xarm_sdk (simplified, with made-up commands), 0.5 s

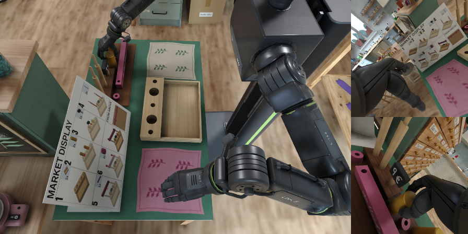R 635 -207 842, 0 0 -100, 92 39 0, 40, tips 13 9 105, 20 61 106, 5 63 106, -8 34 56, -18 33 50. L 344 453 1085, 0 0 -100, -100 0 0, 81, tips 13 10 103, 18 -89 104, 3 -90 105, -11 -90 102, -24 -88 86. Base. Camera 397 559 1644, -6 -47 -88, -100 6 4
right.set_servo_cartesian([635.3, -207.0, 842.2, -179.9, -0.1, 113.0])
right.set_gripper_position(426)
right.move_thumb(12.6, 9.1, 104.7)
right.move_index(19.6, 60.7, 105.8)
right.move_middle(5.2, 63.4, 105.5)
right.move_ring(-8.4, 34.0, 55.6)
right.move_little(-18.2, 33.1, 50.2)
left.set_servo_cartesian([343.6, 453.0, 1085.1, 179.9, -0.1, -90.0])
left.set_gripper_position(850)
left.move_thumb(12.6, 10.4, 103.3)
left.move_index(17.7, -89.1, 104.2)
left.move_middle(3.4, -89.6, 105.2)
left.move_ring(-10.5, -90.1, 102.1)
left.move_little(-23.7, -87.9, 85.7)
base.move(0.0, 0.0, 0.0)

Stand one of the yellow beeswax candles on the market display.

right.set_servo_cartesian([631.6, -203.3, 900.6, -179.8, -0.1, 115.1])
right.set_gripper_position(237)
right.move_thumb(13.4, 19.2, 103.6)
right.move_index(18.9, 55.7, 104.5)
right.move_middle(5.2, 58.4, 104.5)
right.move_ring(-8.4, 34.0, 52.6)
right.move_little(-17.2, 33.1, 48.2)
left.set_servo_cartesian([343.5, 452.9, 1085.2, 179.9, -0.2, -90.0])
